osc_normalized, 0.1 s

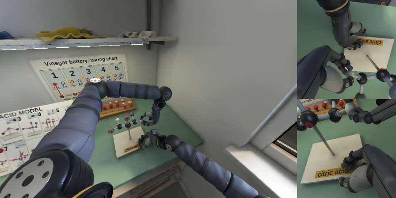R 367 286 36, -55 50 -67, 75 65 -14, 22, tips 15 29 125, 23 65 126, 7 66 126, -10 40 66, -22 39 59. L 446 325 151, -26 80 -54, -4 55 84, 11, tips 15 -32 124, 24 -59 125, 6 -58 125, -10 -43 56, -22 -42 51. Base. Head 36 34. Camera 119 47 591, 68 49 -55, 58 -81 0

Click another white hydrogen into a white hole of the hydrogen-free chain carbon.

[0.000, 0.000, 0.000, 0.000, 0.000, 0.000, 0.37, 0.000, 0.000, 0.000, 0.000, 0.000, 0.000, 0.000, 0.000, 0.000, 0.000, 0.000, 0.000, 0.000, 0.000, 0.000, 0.000, 0.000, 0.000, 0.000, 0.000, 0.000, 0.99, 0.000, 0.000, 0.000, 0.000, 0.000, 0.000, 0.000, 0.000, 0.000, 0.000, 0.000, 0.000, 0.000, 0.000, 0.000, 0.000, 0.000, 0.000, 0.000, 0.000]
